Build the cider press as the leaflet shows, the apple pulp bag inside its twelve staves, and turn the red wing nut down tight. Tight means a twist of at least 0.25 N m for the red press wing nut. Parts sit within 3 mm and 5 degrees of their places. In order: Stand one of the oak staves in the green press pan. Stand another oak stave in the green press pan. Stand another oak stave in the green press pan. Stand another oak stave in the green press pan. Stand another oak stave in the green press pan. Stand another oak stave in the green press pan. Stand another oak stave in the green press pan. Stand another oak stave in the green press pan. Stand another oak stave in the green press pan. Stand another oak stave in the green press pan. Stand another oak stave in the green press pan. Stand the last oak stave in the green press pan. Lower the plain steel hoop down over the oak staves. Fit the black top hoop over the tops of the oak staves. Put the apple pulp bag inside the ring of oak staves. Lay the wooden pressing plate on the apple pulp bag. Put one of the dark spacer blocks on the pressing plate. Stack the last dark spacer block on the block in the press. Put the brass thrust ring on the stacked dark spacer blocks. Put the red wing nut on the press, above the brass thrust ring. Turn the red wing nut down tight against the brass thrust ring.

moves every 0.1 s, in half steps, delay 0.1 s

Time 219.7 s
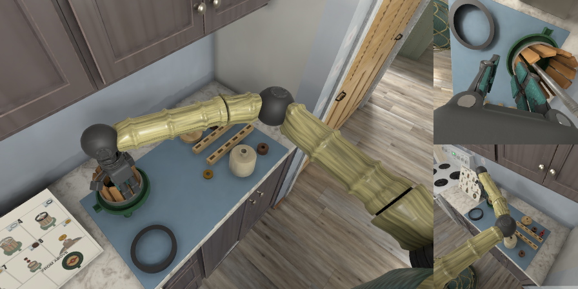C552 R432677342499600501428499569039e544628387

R546562423e507536504
R546564423e503534502
R546562423e501534498
R546562423e498540496
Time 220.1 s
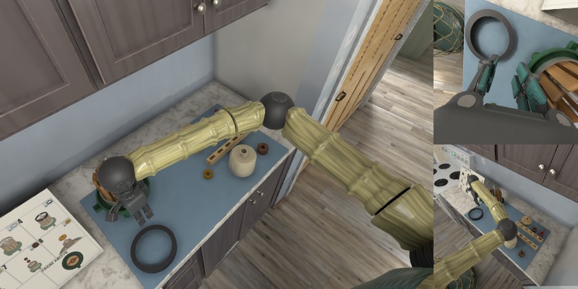C552 R442689326499600501428499569038e546634388

R546560423e496534495
R546566423e492544490
R539558435498500499500
R530562448
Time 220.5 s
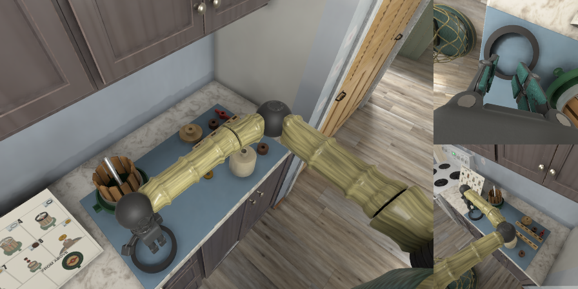C552 R452702309499600501428499569038e545643387

R521554466
R510538485
R502520497
R500508500
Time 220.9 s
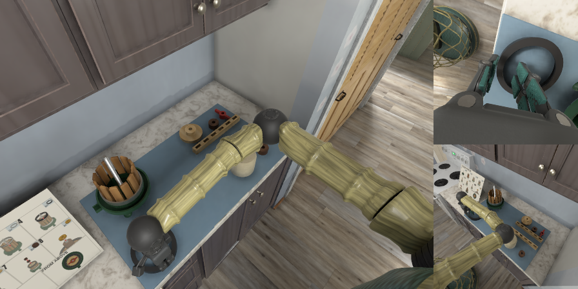C552 R457714302500600500428500569038e544649385

hold
hold
hold
hold
R505504496
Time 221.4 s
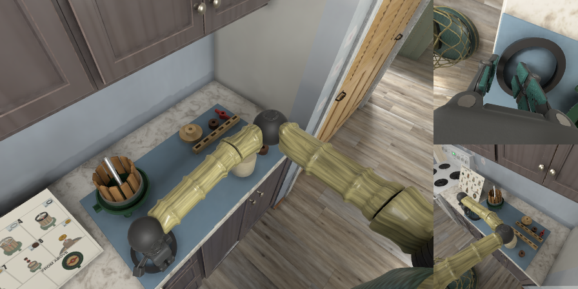C552 R457715302500600500428500569038e545649385

R511510493
R510520495
R507526497
R502524497
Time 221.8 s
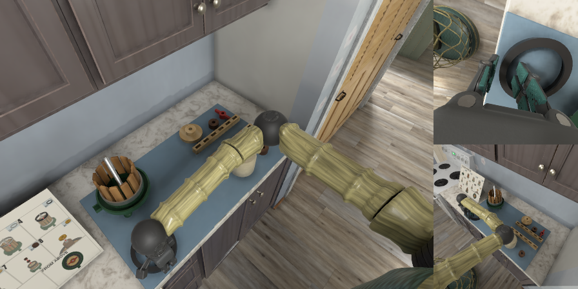C552 R459718301500600500428500569038e545650385

R501516498e501516498
R500508500
R500502500
R498498499500500500462
